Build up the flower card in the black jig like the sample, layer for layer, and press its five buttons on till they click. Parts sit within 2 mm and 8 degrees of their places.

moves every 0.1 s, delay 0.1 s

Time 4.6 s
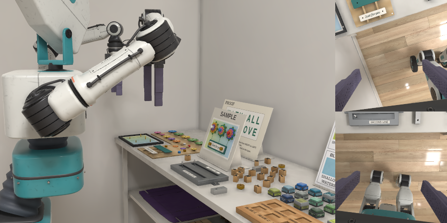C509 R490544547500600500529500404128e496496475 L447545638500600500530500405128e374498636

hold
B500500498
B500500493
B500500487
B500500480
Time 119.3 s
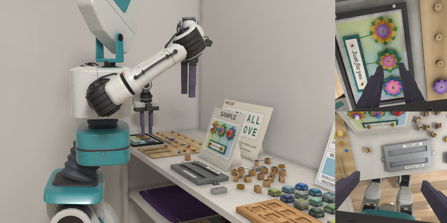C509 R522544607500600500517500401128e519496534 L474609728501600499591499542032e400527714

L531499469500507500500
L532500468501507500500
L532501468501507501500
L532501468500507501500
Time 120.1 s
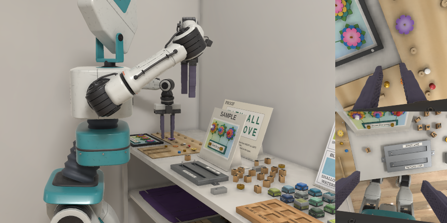C509 R522544607500600500517500401128e519496534 L502609700500600500598500522036e428539722

L521502479500505500500
L514503485500503500500
L509505492500502499500
L504506497
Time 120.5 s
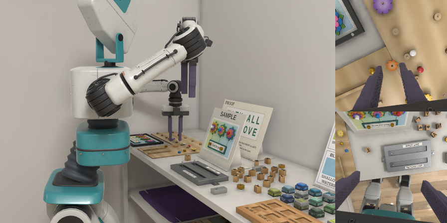C509 R522544607500600500517500401128e519496534 L511610692500600500599500515036e441545722

L500505499500500500500
hold
hold
hold
L499505501
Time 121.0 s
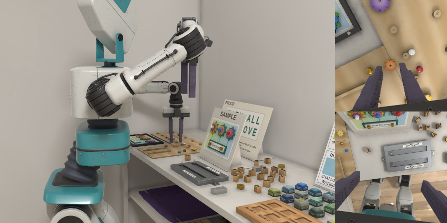C509 R522544607500600500517500401128e519496534 L511612691500600500599500515036e442545722

L499509502
L499510502
L500509501
L500507500
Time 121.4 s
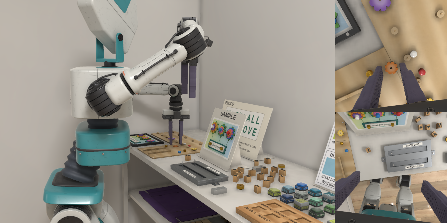C509 R522544607500600500517500401128e519496534 L511615692500600500599500515036e442546722

L500504499
hold
hold
L501500500500500500487
hold
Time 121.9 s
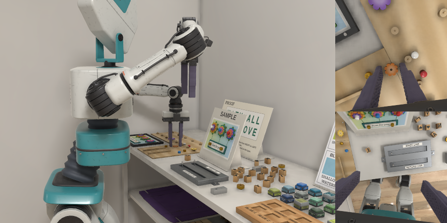C509 R522544607500600500517500401128e519496534 L511617692500600500599500515036e442546722

L500500500
hold
hold
hold
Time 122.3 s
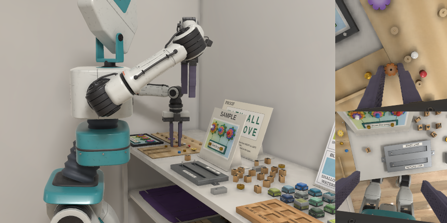C509 R522544607500600500517500401128e519496534 L511617692500600500599500515027e442546721

L500499500500500500495
L500493500
L499487502500501500500
L491486507500504500500
L481487514500507500500
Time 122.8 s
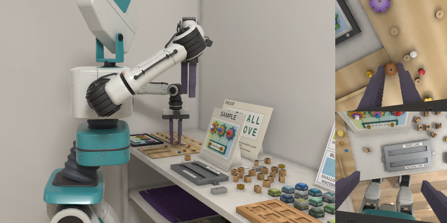C509 R522544607500600500517500401128e519496534 L510613693500600500599500513027e442546722

L471490522500512500500
L463493528500516501500
L459496531500517501500
L460499531500517500500e452481493
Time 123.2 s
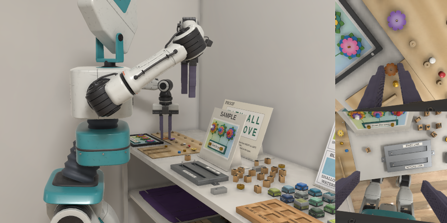C509 R522544607500600500517500401128e519496534 L496609703500600500600500493027e426538722

L464501527500515500500e459486490
L469502523500513501500e468487490
L476504517500510501500
L485504512500506500500
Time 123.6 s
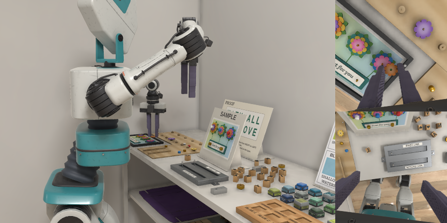C509 R522544607500600500517500401128e519496534 L481610714500600500596500472027e408531718

L493505506500503501500
L498506502
L500504500
hold
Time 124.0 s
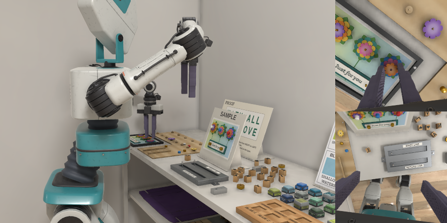C509 R522544607500600500517500401128e519496534 L478612716500600500595500468027e405529716

hold
L501501500500500499500
L501502500500501498500
L500504500
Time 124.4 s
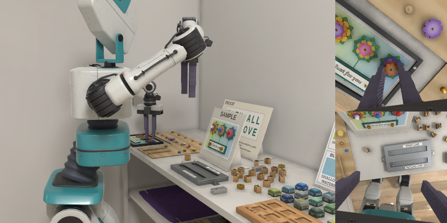C509 R522544607500600500517500401128e519496534 L478612716501600500595499468027e405529716

L499506500
L500506500
L501504500
hold
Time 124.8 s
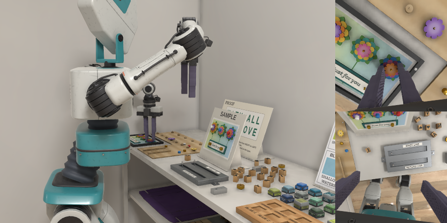C509 R522544607500600500517500401128e519496534 L478614716501600500594499467027e404528716

hold
hold
L500500500500500500510
L500500500500500500505
hold
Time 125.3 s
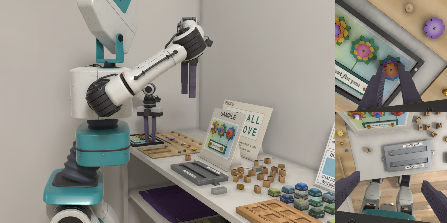C509 R522544607500600500517500401128e519496534 L478615716501600500594499467027e404529716

hold
hold
hold
L500497500
L499492500
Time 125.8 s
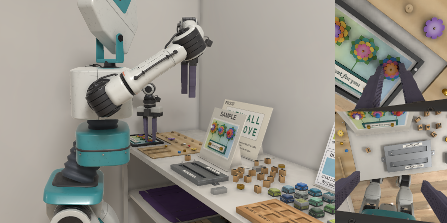C509 R522544607500600500517500401128e519496534 L478615716501600500594499467032e404529716

L504488498500502500500
L512487495500506500500
L521490492500510500495
L530496489500514500500
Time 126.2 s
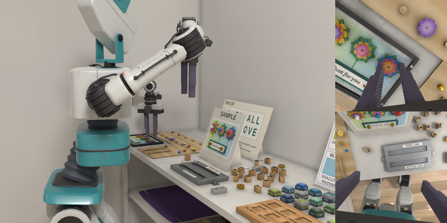C509 R522544607500600500517500401128e519496534 L480610715502600500593499463032e406529717

L535499488500517500500
L537500487500518500500
L537500487501518500500
L536500487501518500500
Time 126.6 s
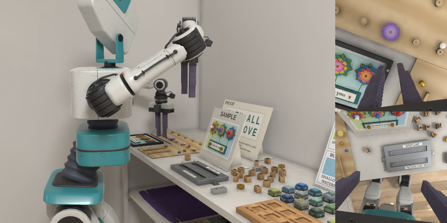C509 R522544607500600500517500401128e519496534 L495609710501600499581499441027e420536721

L536500487500518500500
L537500486500518500500
L535501487501517500500e536509497
L530501489501515500500
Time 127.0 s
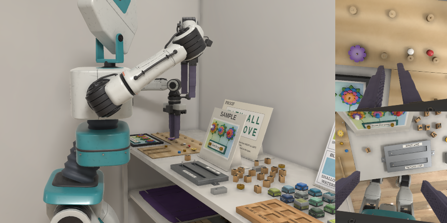C509 R522544607500600500517500401128e519496534 L512609704500600499561499421027e439544722

L524501492500512499500
L516503494500508499500
L510505497501504499500
L504506499
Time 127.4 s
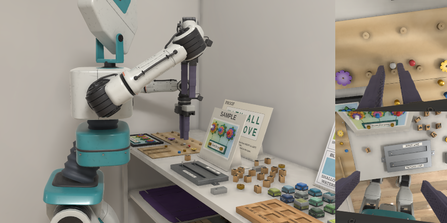C509 R522544607500600500517500401128e519496534 L523610701500600500545500411027e450546720

L500505500500500500500
hold
hold
hold
